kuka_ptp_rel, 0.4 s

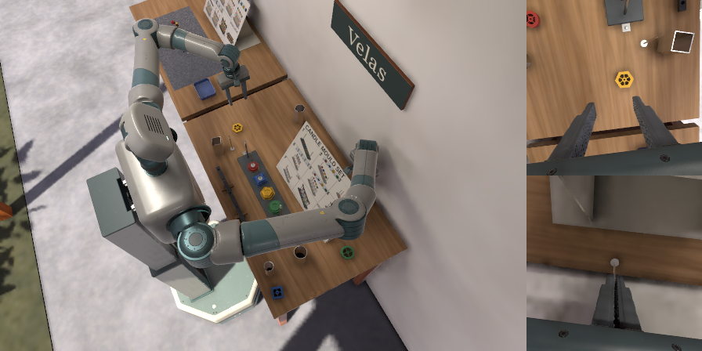R joints 89 20 -112 69 91 -64 51, 759 -137 969, 14 1 -99, 0 100 1, 3. L joints 87 77 -94 126 85 -85 -41, 448 420 1061, 0 0 -100, -100 0 0, 60. Torso joints 843. Base. Camera 166 -588 2335, 15 43 -89, 90 -44 -6

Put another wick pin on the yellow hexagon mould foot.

R: PTP_REL {A1 6.57, A2 2.68, A3 2.05, A4 8.14, A5 2.15, A6 -4.99, A7 -0.77}
R: GRIP(0.0)
L: PTP_REL {A1 0.12, A2 0.04, A3 0.07, A4 0.02, A5 0.13, A6 -0.13, A7 -0.03}
SET_torso({t1 -1.2})
